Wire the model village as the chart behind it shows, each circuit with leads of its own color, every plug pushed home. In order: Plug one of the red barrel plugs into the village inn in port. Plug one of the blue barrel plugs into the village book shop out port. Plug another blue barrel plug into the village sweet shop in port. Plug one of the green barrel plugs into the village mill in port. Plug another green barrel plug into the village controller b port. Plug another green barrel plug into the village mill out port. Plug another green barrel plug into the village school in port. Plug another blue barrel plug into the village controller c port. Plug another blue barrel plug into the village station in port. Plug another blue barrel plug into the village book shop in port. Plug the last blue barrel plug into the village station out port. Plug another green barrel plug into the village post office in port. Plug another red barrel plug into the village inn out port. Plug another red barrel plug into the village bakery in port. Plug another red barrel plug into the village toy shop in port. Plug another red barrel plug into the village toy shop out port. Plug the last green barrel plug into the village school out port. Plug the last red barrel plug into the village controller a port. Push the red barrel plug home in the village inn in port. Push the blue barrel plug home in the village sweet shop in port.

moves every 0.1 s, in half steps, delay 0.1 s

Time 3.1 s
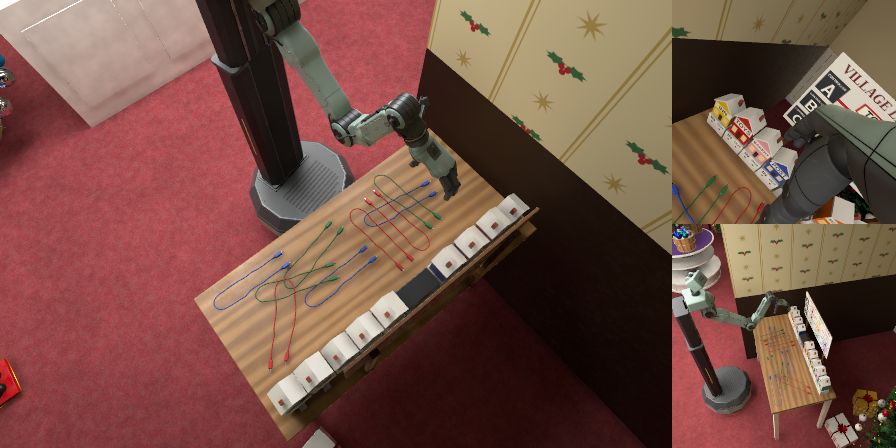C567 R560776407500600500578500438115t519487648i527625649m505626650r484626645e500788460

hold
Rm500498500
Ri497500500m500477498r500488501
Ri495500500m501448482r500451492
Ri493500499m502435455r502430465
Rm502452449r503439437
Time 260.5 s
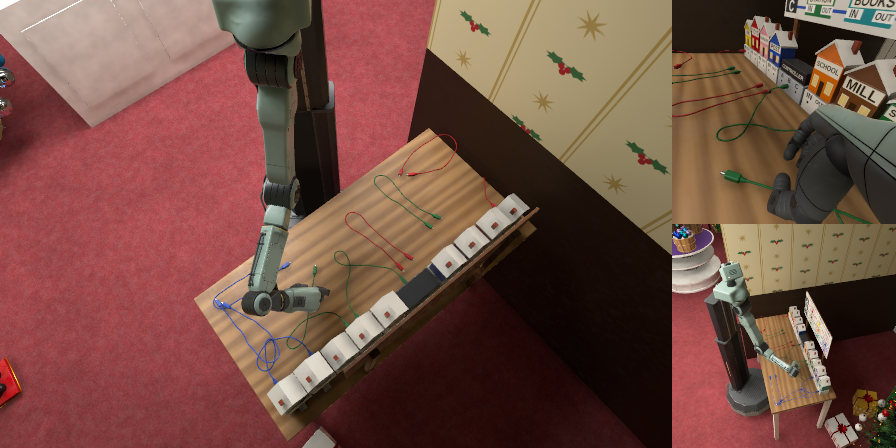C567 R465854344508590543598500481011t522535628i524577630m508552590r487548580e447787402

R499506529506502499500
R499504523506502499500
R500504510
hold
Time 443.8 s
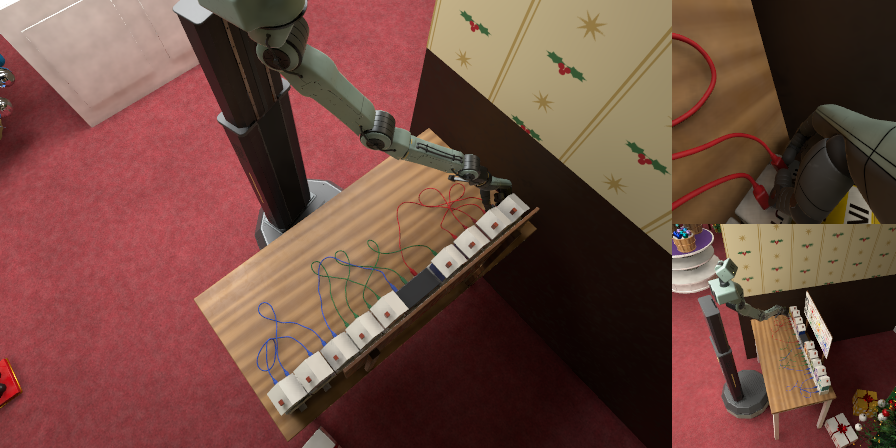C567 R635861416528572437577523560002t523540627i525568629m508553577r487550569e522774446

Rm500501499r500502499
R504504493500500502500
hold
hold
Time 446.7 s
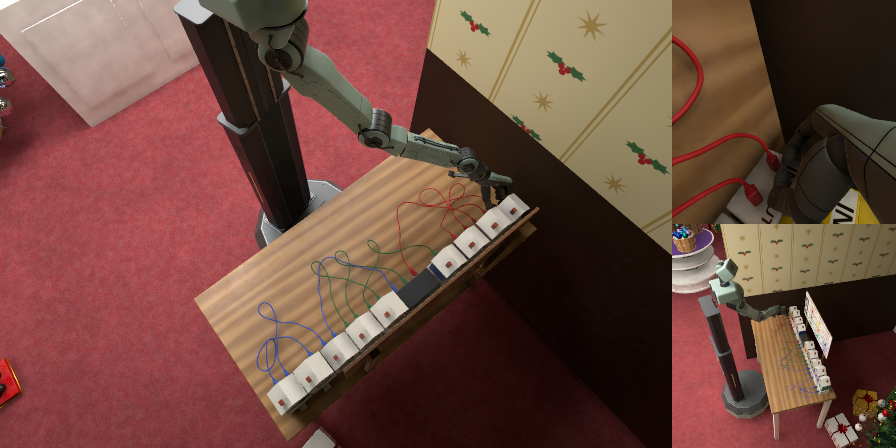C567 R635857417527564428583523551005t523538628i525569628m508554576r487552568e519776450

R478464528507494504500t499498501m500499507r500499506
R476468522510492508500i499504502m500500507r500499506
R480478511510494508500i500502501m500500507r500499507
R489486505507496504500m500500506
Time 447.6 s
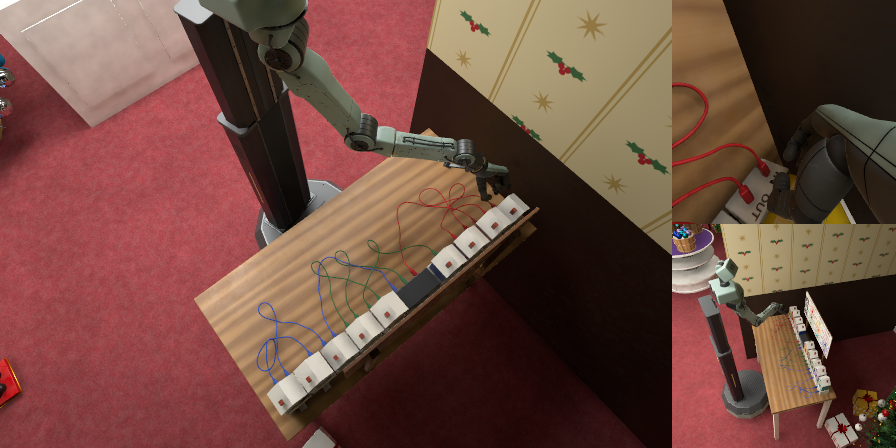C567 R629849423527572436578523558010t522536629i524577630m508552589r487548579e509783451

R501506498t500502499
R504514493t500505498i500496498m500500498r500501498
R509524488502498500500t500499500i500499500m499500500r500500501
R513528485t500502499i500497499m500500499r500500499
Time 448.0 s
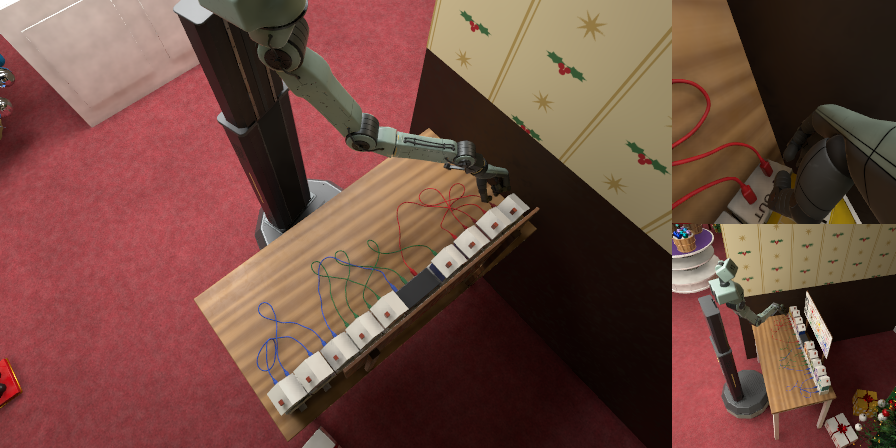C567 R630853422528572436578523559006t523539627i524574629m508552588r487549579e511781450

R511530485t500498501i500501501m500500501r500500501
R507528488t500501500i500499500
R506524492502500500500t500499501i500501501r500500501
R503520495
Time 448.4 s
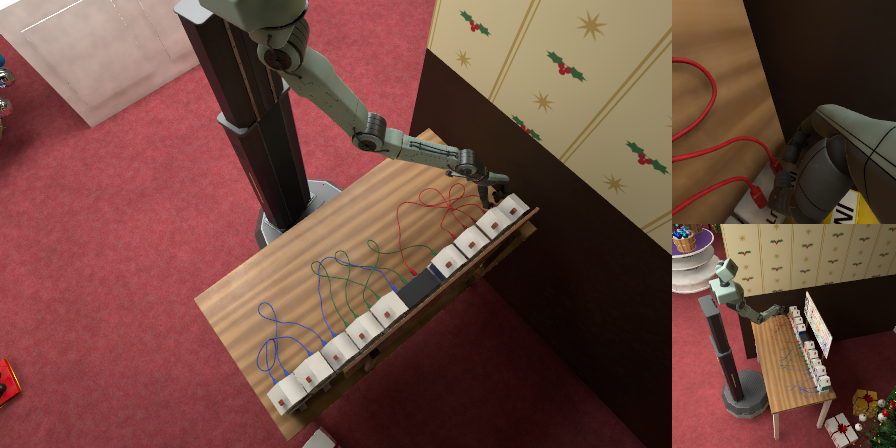C567 R632858419528572436578522559006t522538628i524574630m508552589r487549579e515779448

R503512497
R501510498
hold
hold
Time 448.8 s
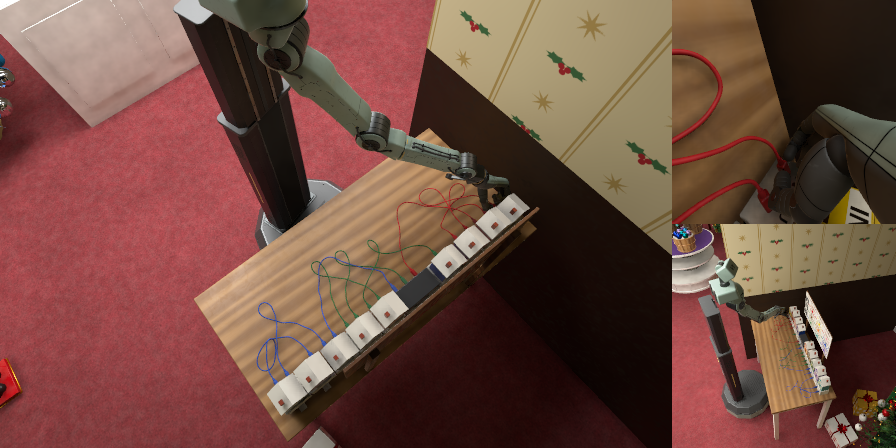C567 R633861418528572437578522559007t522538628i524575631m508552589r487548580e518777447

hold
Rt500503500i500497500
Rt500505500i501495500
hold
Rt500498500i501495500
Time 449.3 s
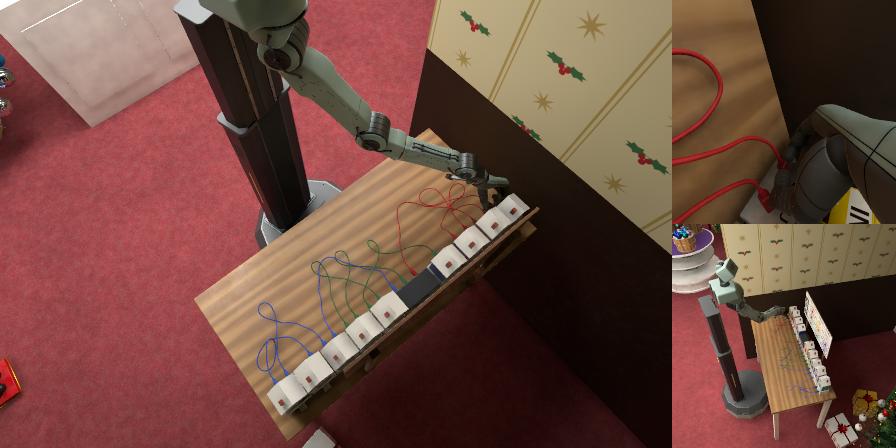C567 R633861418528572437578522559002t522541629i524572631m508552589r487548580e518777447

Rt500501499i500497499
Rt501508496i501492495m500500497r500500497
Rt502516492i502487492m500500496r500500496
Rt502517491i503486491
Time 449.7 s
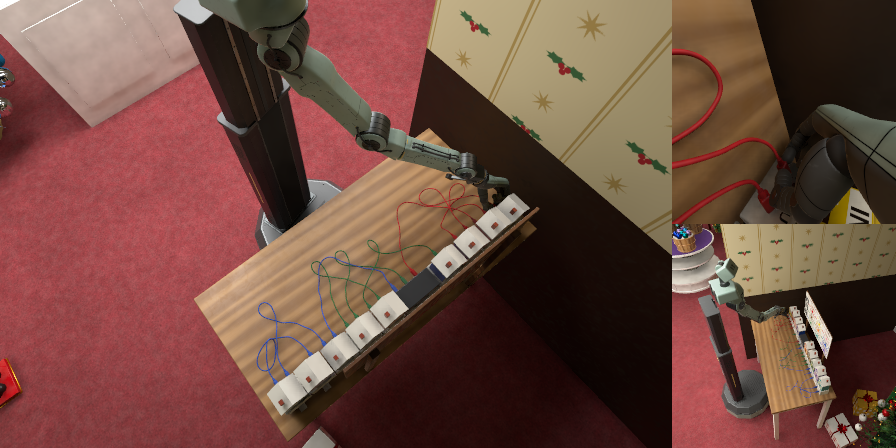C567 R633861418528572437578522559001t522541628i524570630m508552588r487549578e518777447

Rt502516492i503484491m500500496r500500496
Rm500500496
Rt502515493i501483490m500500496r500500497
Rm500500496r500501497
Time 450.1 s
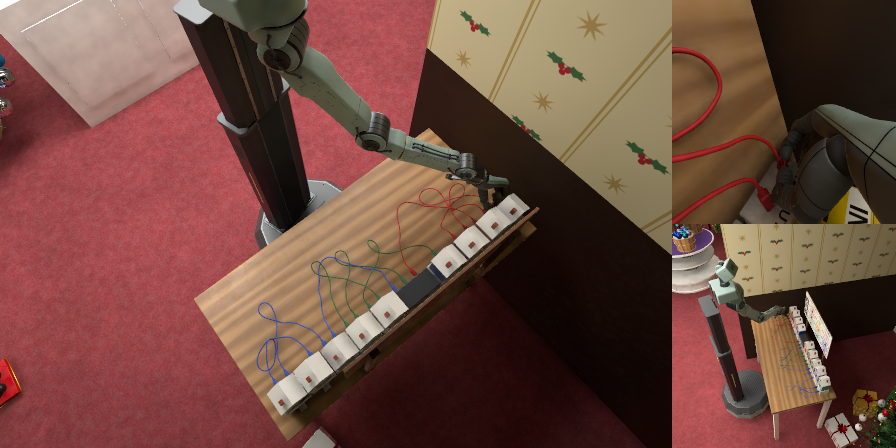C567 R633861418528572437578522559000t522543627i529569631m508552582r487549574e518777447

hold
R502500500m500500496r500501497
R505500497
R507500494t504515493m500501497r500501497
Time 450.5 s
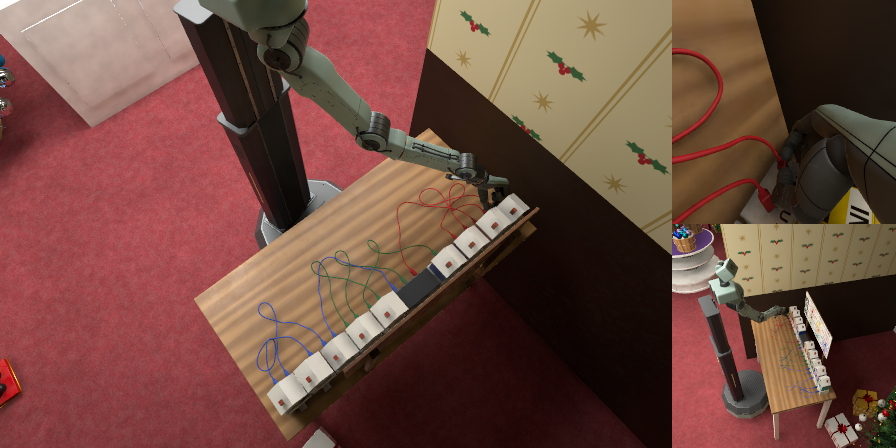C567 R633861418528573437578522559000t521543627i528569631m508552578r487550570e518777447

R508500492
R512500491
R512500489m500501499r500501499
R512502489
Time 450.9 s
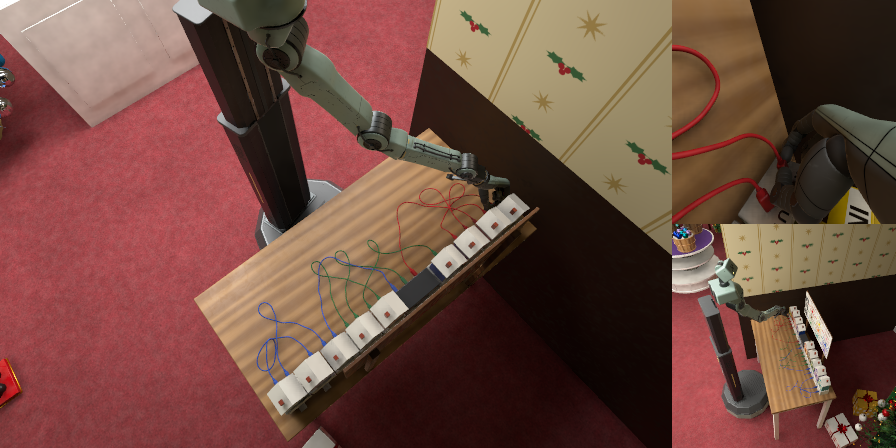C567 R633861418528573437578522559000t523543627i528569631m508553576r487551568e519775447

hold
hold
R505502495t502512496i499487492
R502502500t501504499i500496498
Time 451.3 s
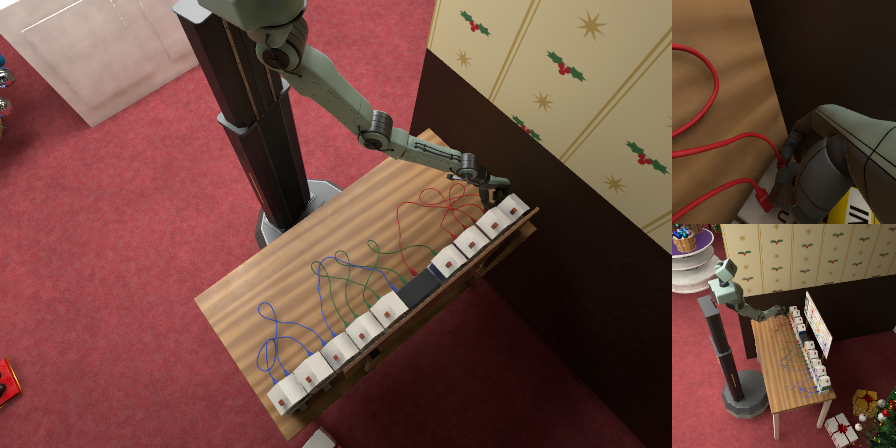C567 R633861418528572437578522559000t522542627i527569630m508554575r487551567e520775447

Rt501500500i501500500
R501500498t501500499
R500496500t500499500i501501500
R497490505t500499500i501501500
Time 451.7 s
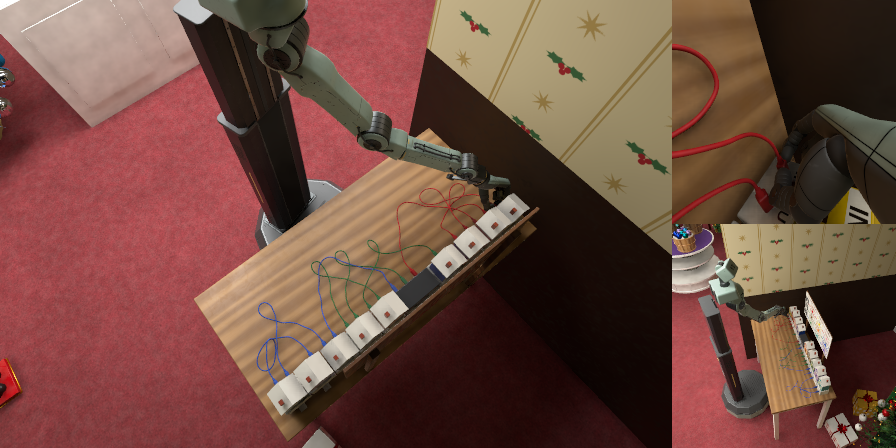C567 R634861418528572437578522559002t523541627i528570631m508554575r487551567e519776447

R493478514t500497500i501503499
R487468524t500494501i500507500m500499504r500499503
R476462530502500500500i498507500m500498508r500497507
R471460534504500499500t499498501i496504500m500499510r500497508
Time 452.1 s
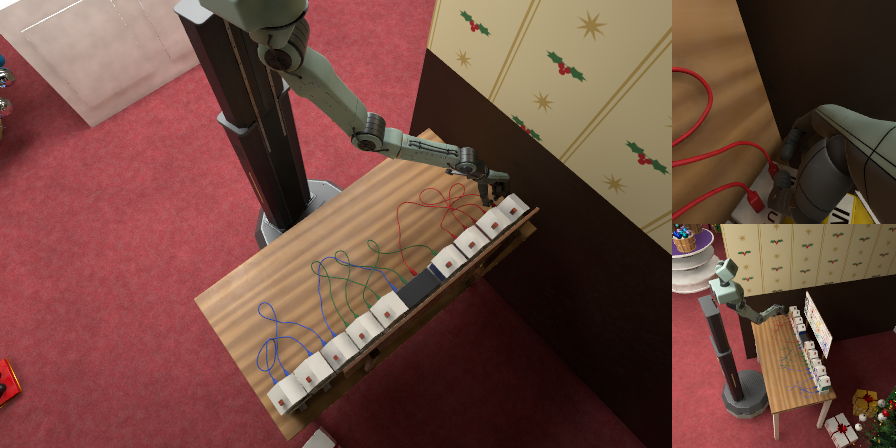C567 R631854423528573438577521560010t523536628i528576631m508553579r487550570e511781450

R479472523i497501500m500499509r500498508
Ri497500500m500500506r500500505
Rm500500504r500500504
hold
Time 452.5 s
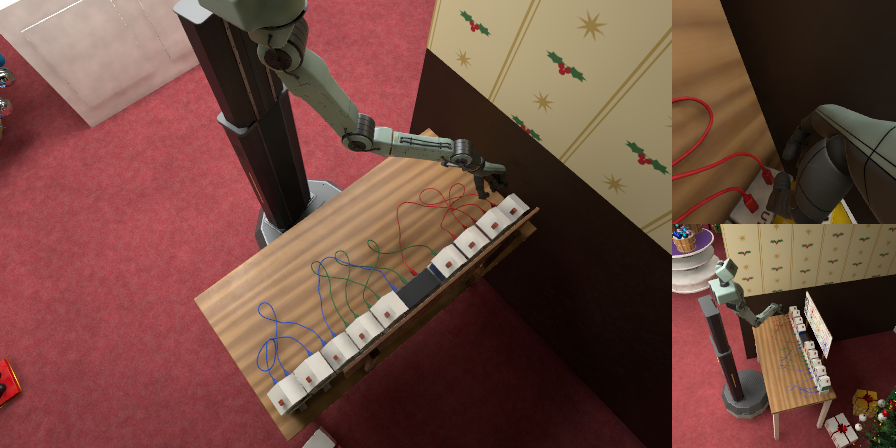C567 R628851426528573438578520560010t522536628i524578631m508552588r487548578e507784451

Rr500500501
hold
R488490509502500500500t500496500i499503500
R467472526506500501500t500492502i499506500
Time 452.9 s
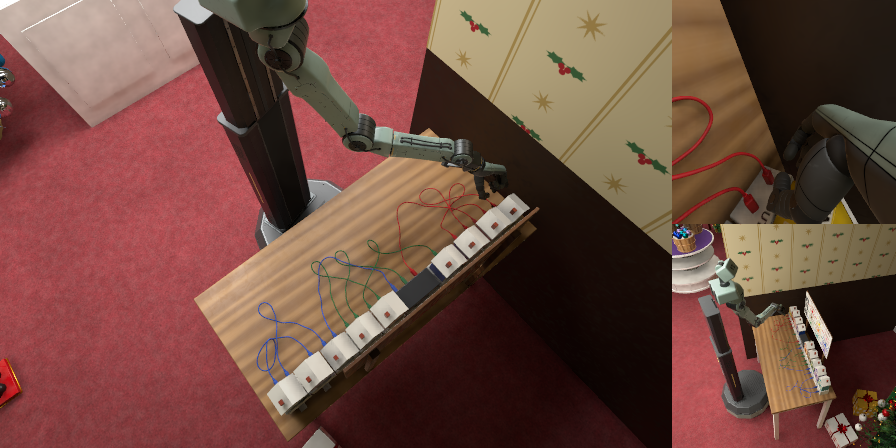C567 R628850426528574438578520560010t522536628i523578631m508552589r487548580e507783451

R448458541508500500500t500491501i499508500
R437448548510500498500
R432446551512502499500t500497499
R430446551512502499500
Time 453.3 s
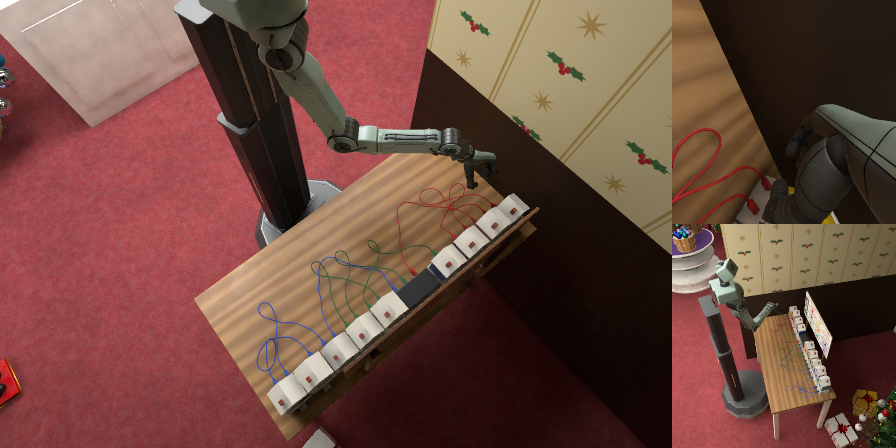C567 R616841436529577444578515561023t522527629i522586631m508552589r487548580e495789454

R432448551512502499500
R437452548511502502500
R444458542509500502500
R460470530506500501500
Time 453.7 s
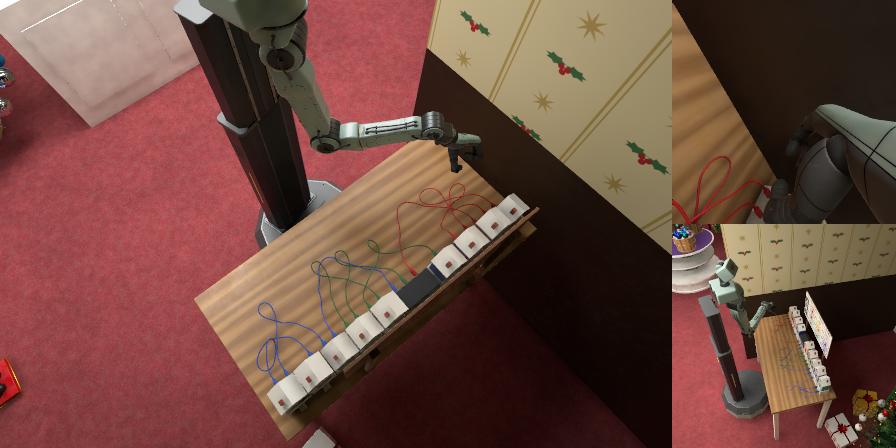C567 R601829447530582451578509562024t522526629i522586631m508552589r487548580e480793456

R476482518504502501500
R490492509
hold
hold
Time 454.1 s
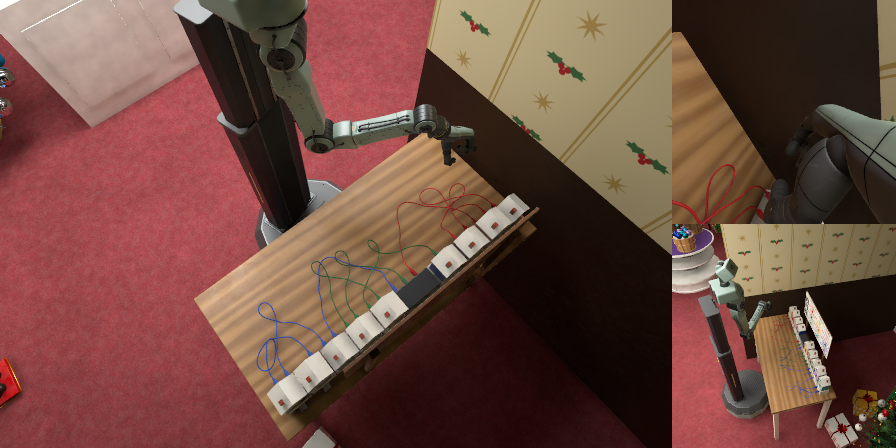C567 R597826450529583453579507561024t522526629i522586631m508552589r487548580e475794457

hold
R489502490502506501500t500502500i500498500
R480504476505516503500t500505500i501495500
R463506455507528504500t500508500i501495500
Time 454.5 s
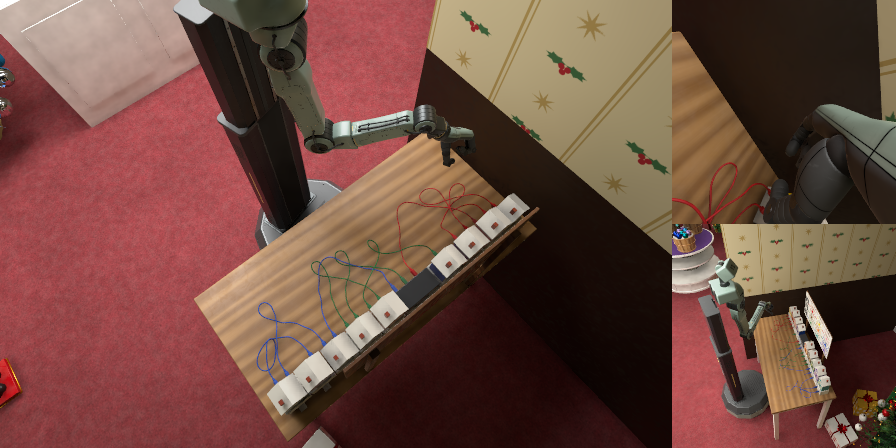C567 R594827448525584453582507557021t522528629i522584631m508552589r487548580e474794457

R448508436510540506500t500504500i501495500
R439510424512548507500i500495500
R433512417514552509500i500495500
R428514412514556509500t500501500i500497500
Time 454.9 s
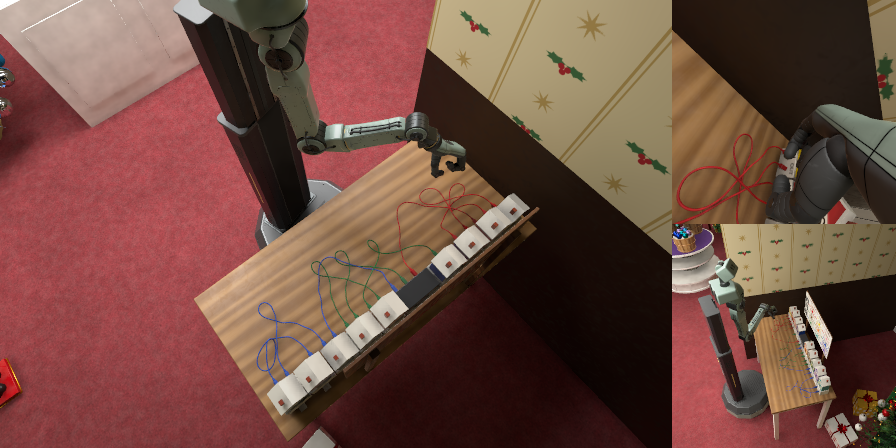C567 R583829435508589455595507531014t522533629i523578631m508552589r487548580e469795456

R430512412514556507500t500503500
R428512412515556505500t501500500i500499500
R427512410515556503500t501502499i501496499m500500499r500500499
R425514409515556501500t500501500i500499500m499500500r500500501
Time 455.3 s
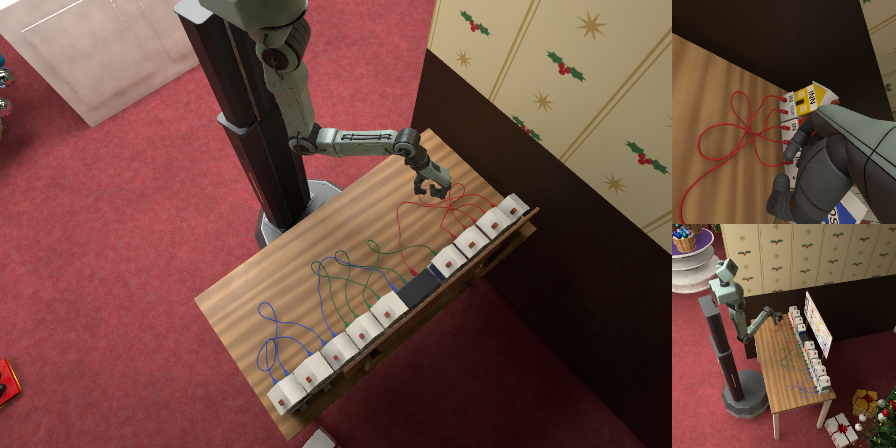C567 R564832413486595471598510486011t523534629i524575631m508552589r487548579e462795457

R425514409514556499500r500500501
R426512411514554499500t499502500i499502500m500500501r500500501
R424514411516554496500
R423514409513556495500t500501500i500501500
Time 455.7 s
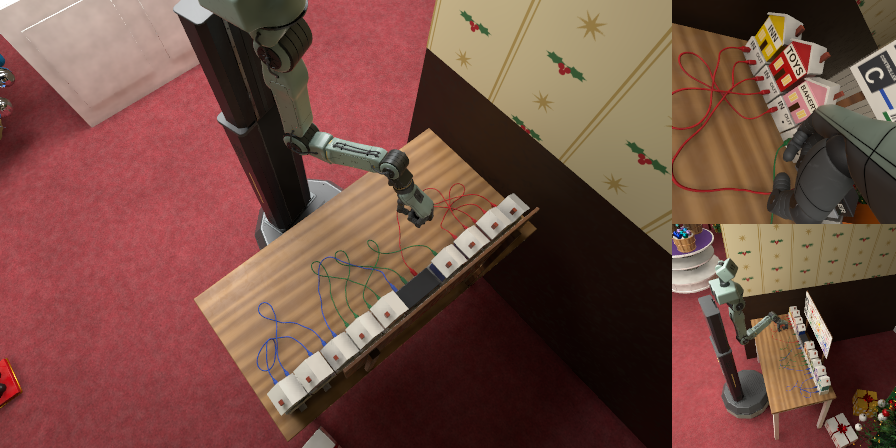C567 R549835397480597488587512453009t522536629i524576630m508552589r487548580e460795457

R423514409513556493500
R421514410512556491500
R419514410510556491500
R422514412508554490500
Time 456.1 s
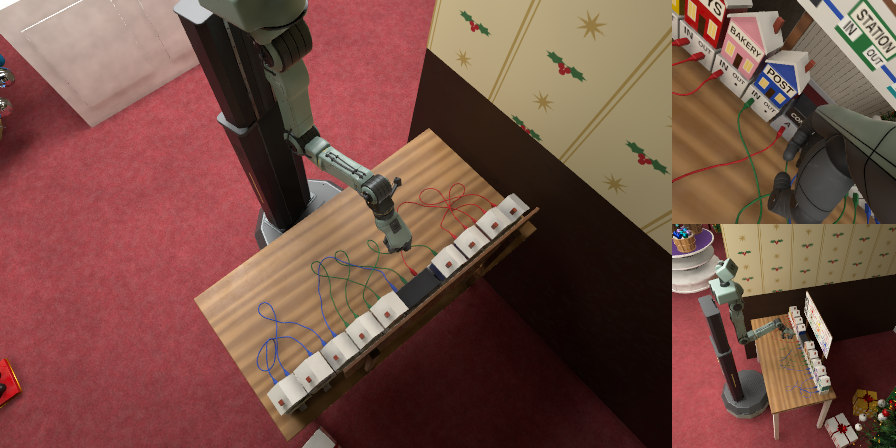C567 R531838378486599507561514422009t522537629i524576630m508552590r487548580e460795457

R421514410507554488500
R419514410507556488500
R418514413505556486500
R418514413503556487500
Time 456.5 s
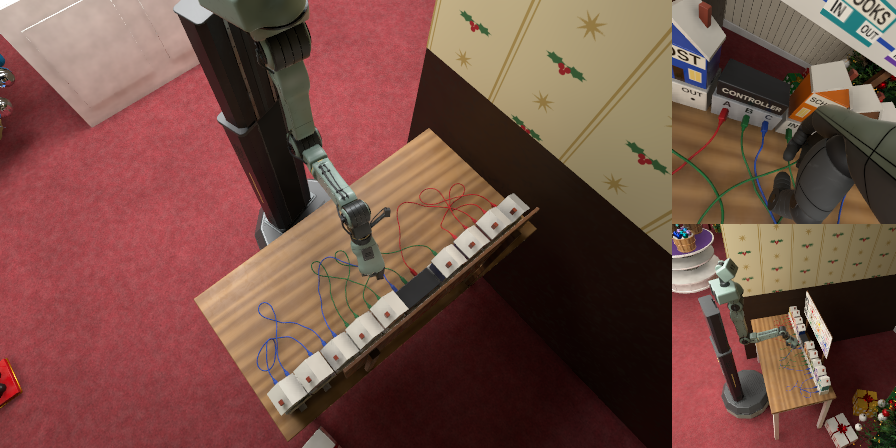C567 R514841359502598517525516405009t522537629i524576630m508552590r487548580e462795453

R418514414501556487500
R418514414499554486500
R419514416499554486500
R419514416496556484500
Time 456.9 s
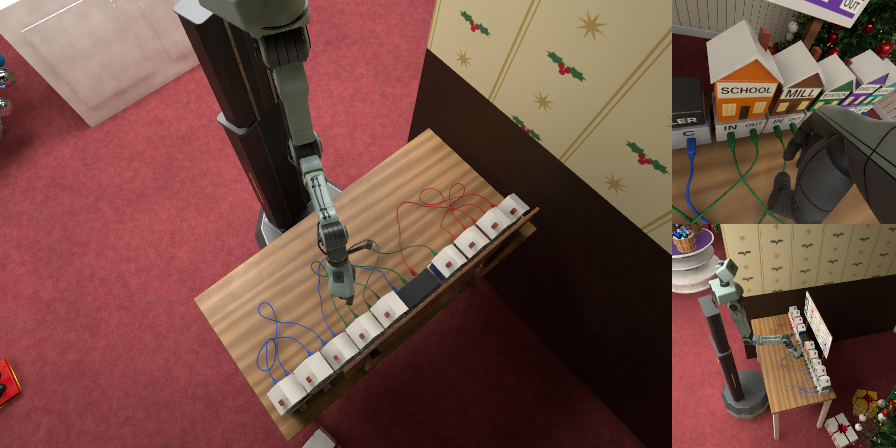C567 R497845340521597515486518403009t522537629i524576630m508552590r487548580e463794446

R419514416494556485500
R419514418493556487500
R421512418491556488500
R421512418489556488500
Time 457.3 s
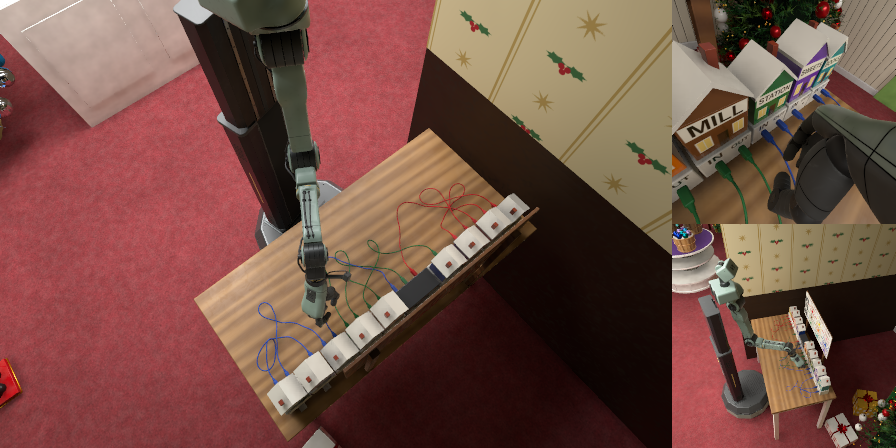C567 R480848322536593500449520416009t522537629i524576630m508552590r487548580e463793436

R422512420489556488500
R429514426489552490500
R439512434490546492500
R456510453490534494500
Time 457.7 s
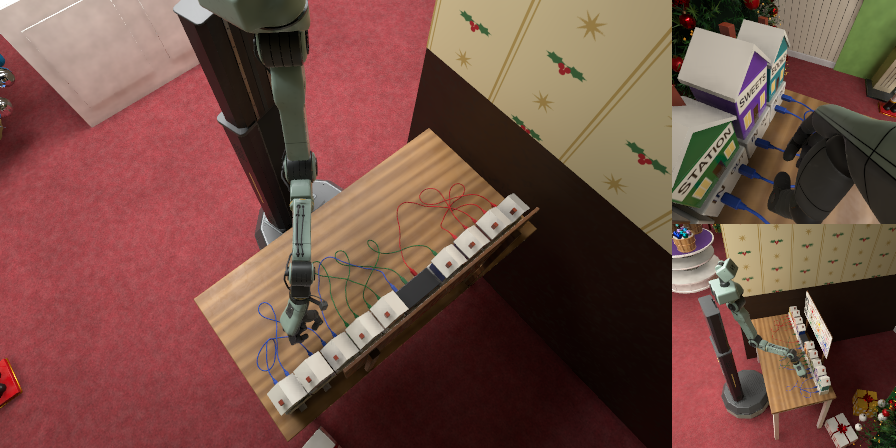C567 R464851304541589479422521441009t522537629i524576630m508552590r487548580e461790425

R473506471493522497500
R487502487
R497500495
hold
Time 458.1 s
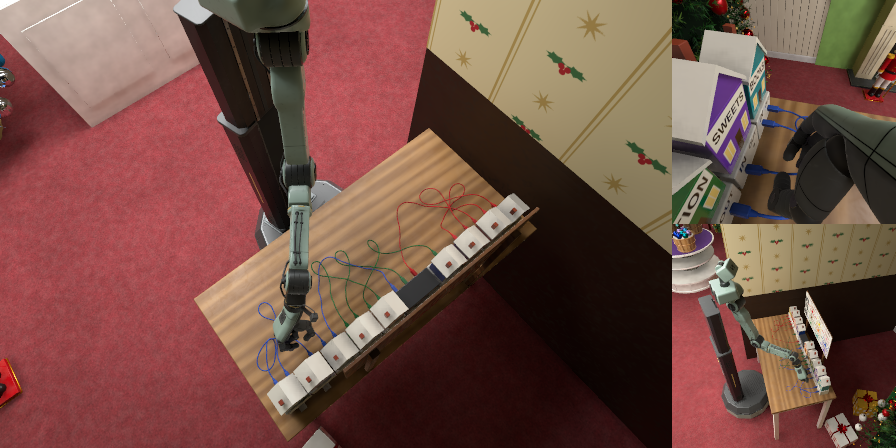C567 R458852298539587470415521451009t522537629i524576630m508552590r487548580e460788419

hold
R505504495t500501500i500499500
R509510488t500501499i500498499m500500499r500500499
R517518477498502500500t500501500i500499500m499500500
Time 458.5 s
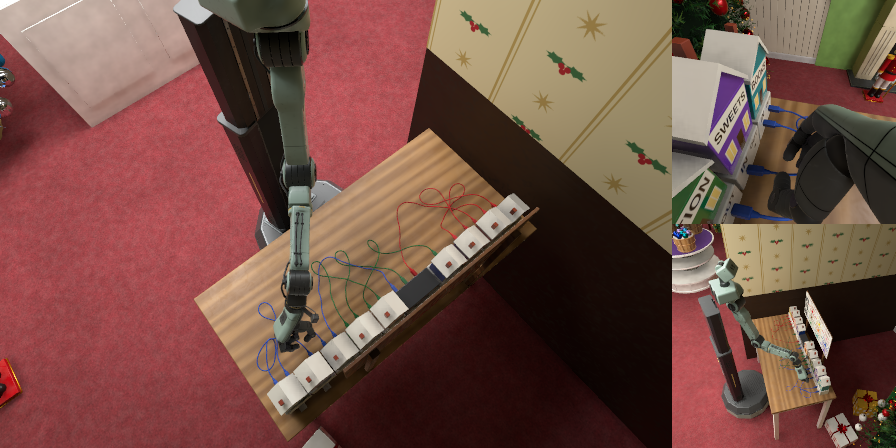C567 R459852297539587470415521451008t522537629i524576630m508552590r487548580e460788419

R522524472i500498499m500500499
R520526473t500503499i500497499m500500497r500501497
R517524475t500500501i500500501m500500501r500500501
R513522485i500501501m500500501r500500501
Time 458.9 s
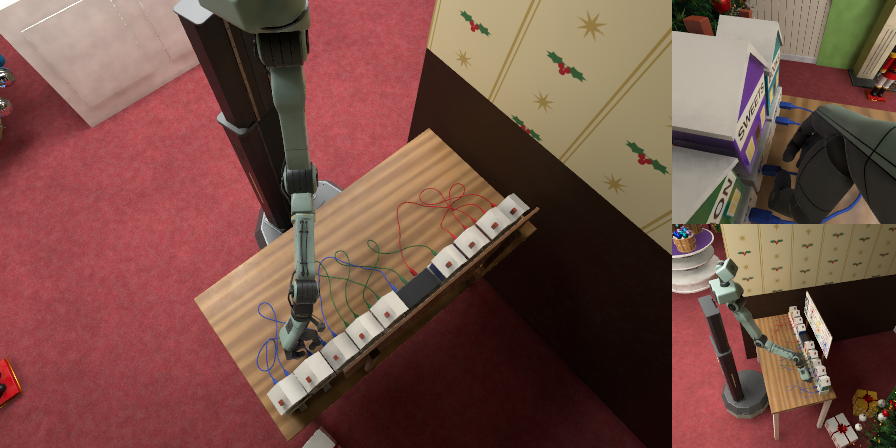C567 R464858291539587469415521452005t522539628i524573630m508552588r487549578e462784410

R506520492t500499501
R503516495
R501512498
R502506500
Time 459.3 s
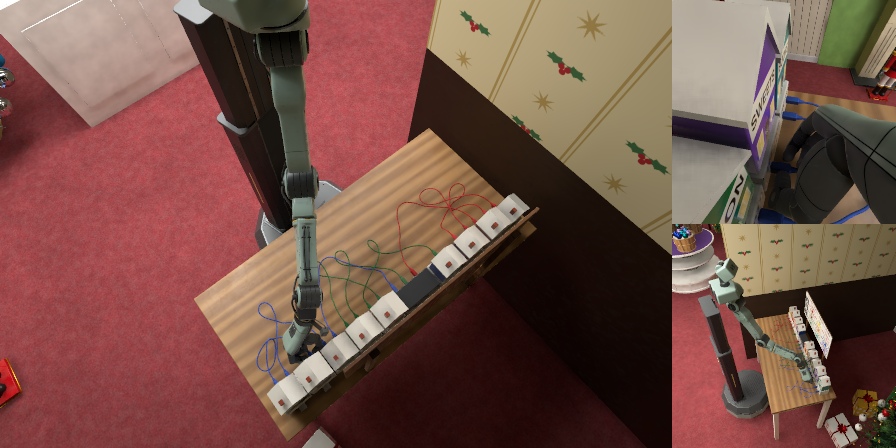C567 R465862289539587469415521452007t522538629i524575631m508552589r487548580e463782407

hold
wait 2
Rt500502500i500498500
Rt500505500i500495500
hold
